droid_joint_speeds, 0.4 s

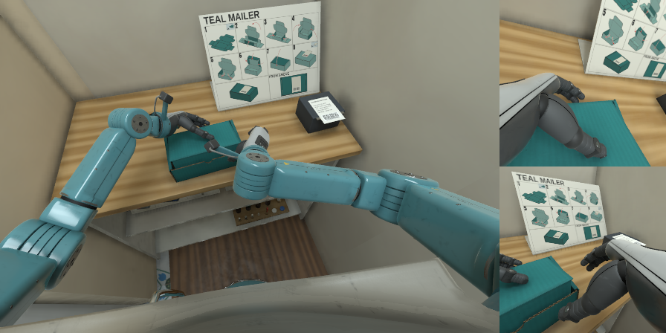R joints 46 19 -74 113 -11 -99 126, 487 -40 944, 49 35 -80, 69 -71 12, 81, tips 15 -1 125, 21 95 125, 4 95 126. L joints 40 18 -33 79 51 -57 64, 585 57 921, -6 -83 -55, -90 -19 39, 85, tips 13 4 124, 21 -96 126, 5 -96 125. Torso joints 353. Base. Head -8 57. Camera 123 -10 1396, 55 -8 -83, -14 -99 0

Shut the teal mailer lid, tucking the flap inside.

[0.20, 0.34, -0.22, 0.23, -0.04, 0.20, -0.33, 0.14, -0.001, -0.004, 0.000, 0.000, 0.000, 0.000, 0.000, 0.000, 0.000, -0.01, 0.03, -0.08, -0.01, -0.06, 0.20, -0.30, 0.08, 0.005, 0.000, 0.001, 0.000, 0.000, 0.000, 0.000, 0.000, 0.000, 0.000, 0.000, 0.000, 0.000, 0.00, 0.00]
